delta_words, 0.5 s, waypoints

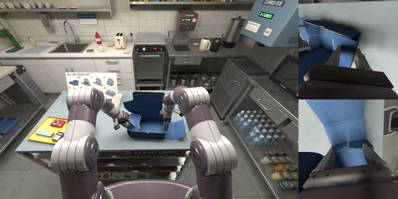R 115 686 486, 0 100 1, -10 1 -99, 86. L -128 689 469, 49 87 4, -87 49 7, 45. Base. Head 0 43. Camera 1652, 0 69 73, 100 0 0

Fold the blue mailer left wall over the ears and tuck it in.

R down 13 near 1 tipaway 0 open 1 L right 20 down 12 away 8 tipaway 1 tipleft 21 close 1 B500500500
